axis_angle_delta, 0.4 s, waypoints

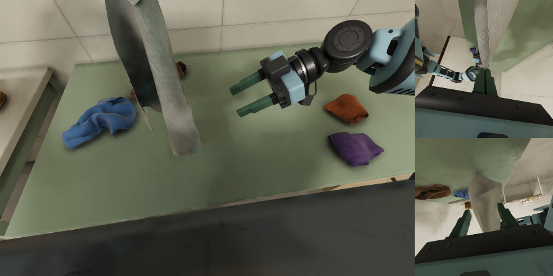R 456 -122 994, -2 86 -51, -100 -2 0, 60. L 459 57 1216, 0 -70 -71, 100 -3 2, 2. Base. Head -8 58. Camera 187 -9 1282, 52 -7 -85, -14 -99 0

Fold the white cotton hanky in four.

right position: 0.0 0.0 0.0
left position: 0.2 -0.1 0.2; rotation: 0.23 -0.57 -0.79 11.9; gripper: 0.0
base: 0.0 0.0 0.0
head: 0.1 -0.1
